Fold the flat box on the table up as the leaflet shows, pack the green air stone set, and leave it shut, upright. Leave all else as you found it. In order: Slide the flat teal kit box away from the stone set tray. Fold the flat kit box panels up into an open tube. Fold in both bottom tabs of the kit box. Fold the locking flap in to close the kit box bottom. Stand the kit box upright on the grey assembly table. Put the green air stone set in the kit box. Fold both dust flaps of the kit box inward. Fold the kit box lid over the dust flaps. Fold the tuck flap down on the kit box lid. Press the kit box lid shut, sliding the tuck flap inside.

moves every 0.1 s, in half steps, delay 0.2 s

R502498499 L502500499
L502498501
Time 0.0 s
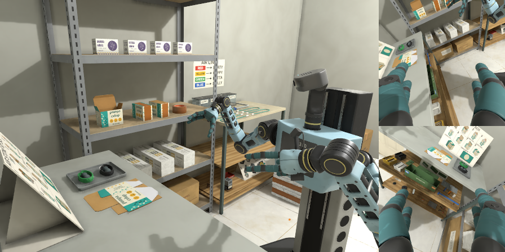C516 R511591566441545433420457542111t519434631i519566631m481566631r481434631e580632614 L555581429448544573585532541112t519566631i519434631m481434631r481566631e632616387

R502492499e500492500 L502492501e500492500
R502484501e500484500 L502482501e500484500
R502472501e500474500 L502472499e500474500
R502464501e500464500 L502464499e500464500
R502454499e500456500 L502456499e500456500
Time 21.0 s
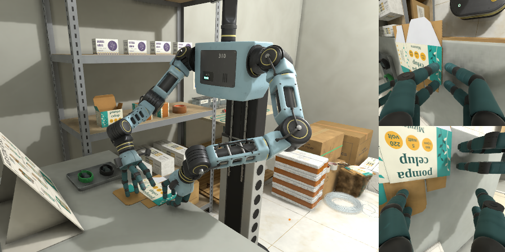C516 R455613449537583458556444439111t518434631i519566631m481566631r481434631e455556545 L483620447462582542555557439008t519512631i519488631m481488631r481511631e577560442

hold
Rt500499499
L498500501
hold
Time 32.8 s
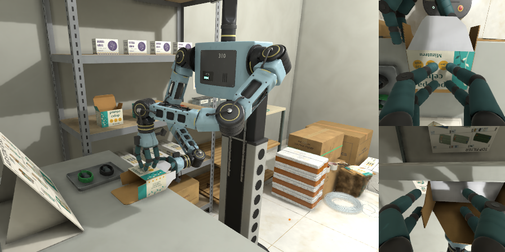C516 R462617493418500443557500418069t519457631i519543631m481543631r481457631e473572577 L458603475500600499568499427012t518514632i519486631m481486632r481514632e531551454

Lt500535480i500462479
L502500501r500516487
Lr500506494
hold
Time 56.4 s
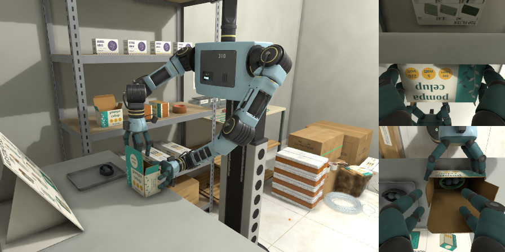C516 R448590480498600497567499425066t518459631i519541631m481541631r481459631e439543557 L459615477425500434566500425112t518573627i519425625m481425626r481574626e542567473

R520532482
R530520472
R535516466
R529520470
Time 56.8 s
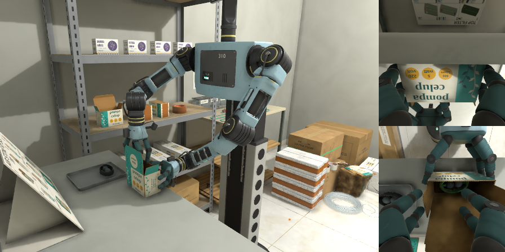C516 R448598480498600498567500425066t518459631i519541631m481541631r481459631e440545557 L459615477425500434566500425112t518573627i519425625m481425626r481574626e542567473

R521530478
R513528488
R509518494
R505490497
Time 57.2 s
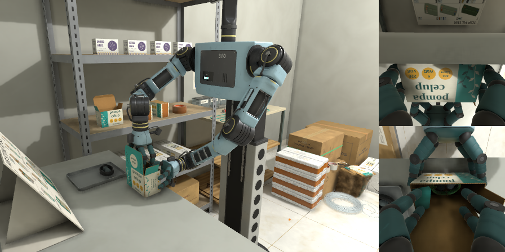C516 R452601475498600498567500425066t518458631i519541631m481541631r481459631e443547552 L459615477425500434566500425112t518573627i519425625m481425626r481574626e542567473

R503458497
R508432492
R516422483
R527434470
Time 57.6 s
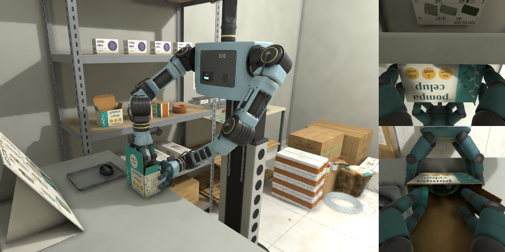C516 R453600474498600497567500425066t518459631i519541631m481541631r481459631e444547551 L459615477425500434566500425112t518573627i519425625m481425626r481574626e542567473

R539456459
R542486456
R538512463
R527534476
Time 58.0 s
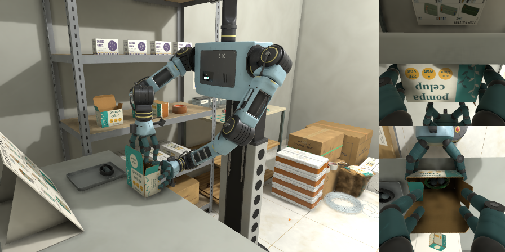C516 R456590470498600497567499425066t518459631i519541631m481541631r481459631e444544546 L459615477425500434566500425112t518573627i519425625m481425626r481574626e542567473

R514546490
R499544504
R485532521 Lt500484506r500487505
R475520529
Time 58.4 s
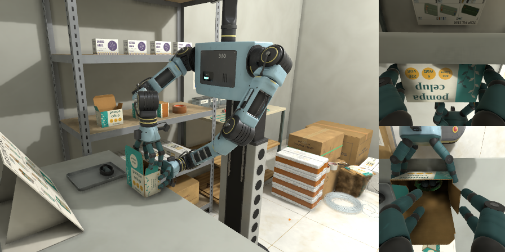C516 R461594465498600498567500425066t518459631i519541631m481541631r481459631e447545541 L459615477425500434566500425112t518573627i519425625m481425626r481574626e542567473

R470516535
R475522531
R481530523
R490530515e495502512
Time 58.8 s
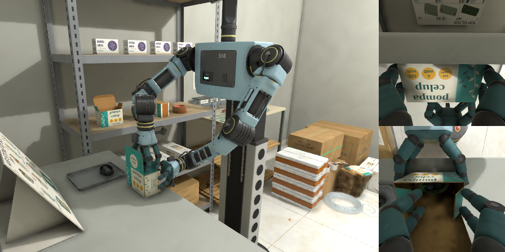C516 R457599470498600497567499426066t518459631i519541631m481541631r481459631e446547546 L459615477425500434566500425112t518573627i519425625m481425626r481574626e542567473

R496518507
R499488504
R497454505
R495428505
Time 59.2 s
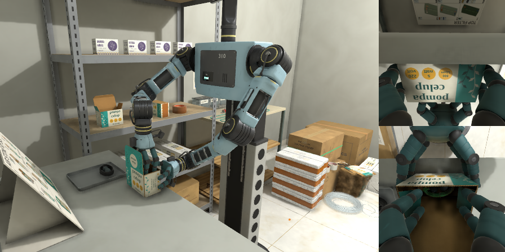C516 R455603472498600498567499426066t518459631i519541631m481541631r481459631e445547549 L459615477425500434566500425112t518573627i519425625m481425626r481574626e542567473

R495414505
R497424505
R499450504
hold
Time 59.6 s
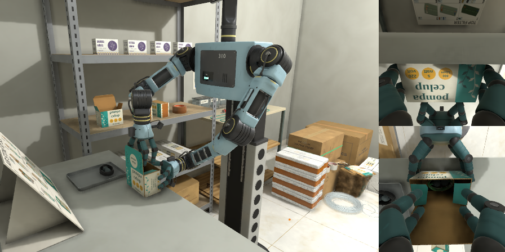C516 R454592473498600497567499425066t518459631i519541631m481541631r481459631e442545550 L459615477425500434566500425112t518573627i519425625m481425626r481574626e542567473

hold
hold
hold
hold
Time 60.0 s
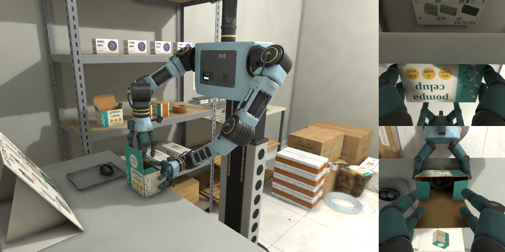C516 R454588473498600497567499425066t518459631i519541631m481541631r481459631e441543549 L459615477425500434566500425112t518573627i519425625m481425626r481574626e542567473

hold
hold
hold
hold
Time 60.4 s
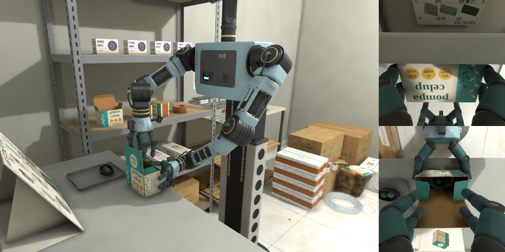C516 R454588473498600498567500425066t518459631i519541631m481541631r481459631e441543549 L459615477425500434566500425112t518573627i519425625m481425626r481574626e542567473

hold
hold
hold
R497468495492500510500t500501500i500499500m500499500r500501500
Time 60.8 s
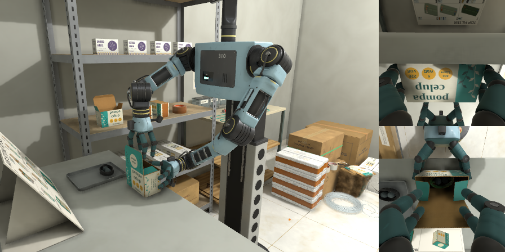C516 R454588473498600498567500425066t518459631i519541631m481541631r481459631e441543549 L459615477425500434566500425112t518573627i519425625m481425626r481574626e542567473

R489440488486498518500t500504500i500494500m500493500r500506500
R473426474479498524500t500503500i500497500m500497500r500503500
R456438460479498524500t500504500i500495500m500495500r500505500
R445462448479500524500t500501500i500500499m500501500r500500499
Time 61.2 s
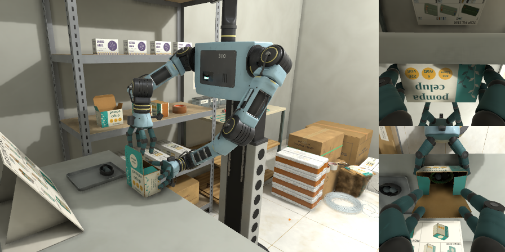C516 R453583472492599493567500426062t518461631i519539631m481538631r481461631e440541549 L459615477425500434566500425112t518573627i519425625m481425626r481574626e542567473

R442486445481500523500m500501500
R450512453482500519500t500499500i500501500r500499500
R464534466488500516500
R486546487 Lm500529509r500488505
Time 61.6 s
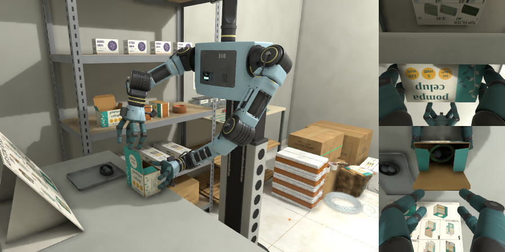C516 R443577464480596482567500426058t518463631i519538631m481538631r481463631e439537548 L459615477425500434566500425112t518573627i519425625m481425626r481574626e542567473

R508548506495500505500
R532534529491500506500
R551518545488500511500
R562512554487500514500
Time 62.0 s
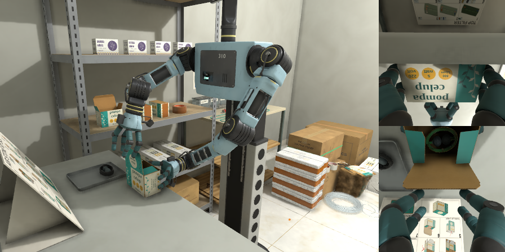C516 R441584462475594478567501426059t518462631i519538631m481538631r481462631e440539548 L459615477425500434566500425112t518573627i519425625m481425626r481574626e542567473

R562518556487500514500
R559532551487500514500
R553544546489500513500
R550544541492500510500
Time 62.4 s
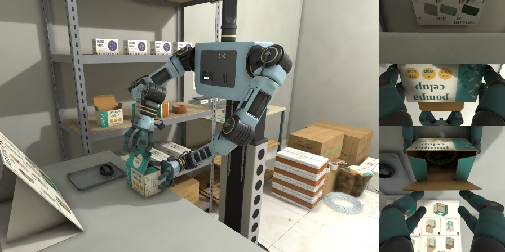C516 R450586470468590471567500426059t518462631i519538631m481538631r481462631e439543555 L459615477425500434566500425112t518573627i519425625m481425626r481574626e542567473

R543538538
R535532530
R526526522502500499500
R519510516510500489500e499498498
